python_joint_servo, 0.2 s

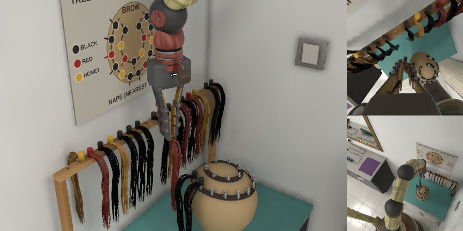R joints -15 33 27 84 -1 36 34, 630 161 1079, 0 -1 -100, -32 -95 1, 12. Torso joints 477. Base. Camera 15 746 1543, 64 -62 -45, -70 -72 0
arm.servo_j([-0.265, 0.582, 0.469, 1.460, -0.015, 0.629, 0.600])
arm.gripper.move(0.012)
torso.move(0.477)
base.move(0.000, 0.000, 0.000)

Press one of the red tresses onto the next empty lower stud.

arm.servo_j([-0.295, 0.517, 0.533, 1.567, 0.003, 0.524, 0.990])
arm.gripper.move(0.000)
